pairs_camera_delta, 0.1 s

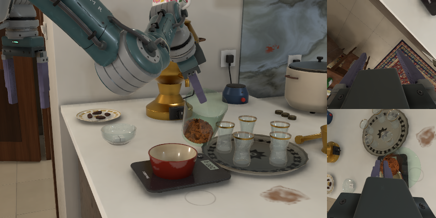R 89 -32 886, 36 65 67, 23 64 -74, 8. L -295 -19 809, -1 96 27, 91 12 -40, 80. Camera 419, 1 -96 -27

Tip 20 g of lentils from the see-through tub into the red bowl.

R: position x=-17 y=-12 z=+20 rotation rx=+8.8 ry=+1.4 rz=+2.4 grip=-8 | L: position x=+0 y=+0 z=+0
